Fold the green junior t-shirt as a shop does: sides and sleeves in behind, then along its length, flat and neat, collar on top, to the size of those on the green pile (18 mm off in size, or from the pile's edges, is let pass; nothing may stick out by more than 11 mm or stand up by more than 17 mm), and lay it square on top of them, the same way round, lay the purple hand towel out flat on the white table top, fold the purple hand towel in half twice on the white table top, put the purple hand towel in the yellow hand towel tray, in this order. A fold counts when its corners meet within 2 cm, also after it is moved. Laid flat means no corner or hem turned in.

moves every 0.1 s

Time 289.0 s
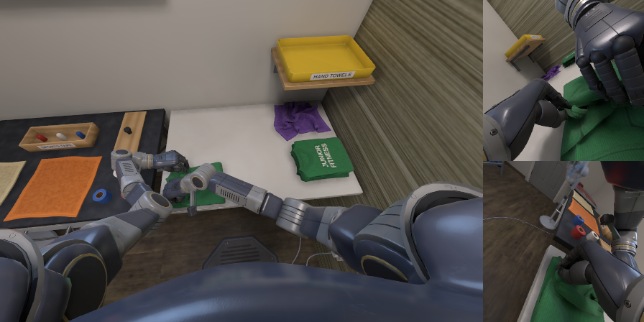C560 R435671306486599498401486499000t513543624i522552626m503552625r488547622l472549609e539624278 L438671340547588504415546474000t513461624i522450626m504449626r487453622l472451609e438619280 E494560

Rt506530483i497483492m501494496r499506500l499505501 Lt506470485i497517492m501507495r499494501l499495501
Rt503503496i499502498m501508499r499513500l499513501 L501499499t503494497i499495500m500491499r500489500l499486501
Rt501483500i498516499m501513499r499521500l500519500 Lt502513500i499482500m499482499r499479500l500480500
Rt501478501i498517499m501516500r500517500 Lt502517501i499480500m499483500r500485500
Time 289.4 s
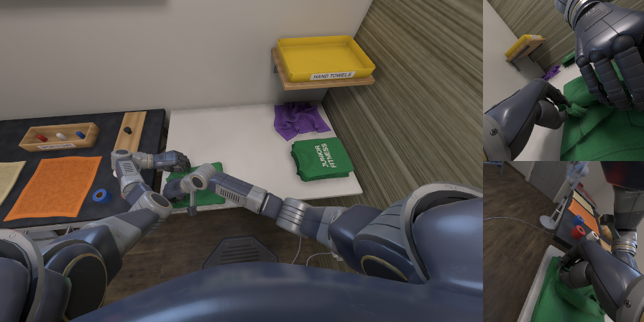C560 R435671306486599498401486499008t514537623i522560625m504561624r487563622l471564610e539624278 L438671340547588504415546474011t515465623i521440626m504437625r487438622l471435610e438619280 E494560

Rt502476502i498518500m501513501r501511500l500510499 Lt501519502i499482499m500487500r501490500l501492499
Rt500490501i500508500m500506501l501506499 Lt500508501i500493500m500496500r501495500l501495499
Rt500498500i500502500 Lt500501500i500499500
Rt500502500r500501500 Li500502500
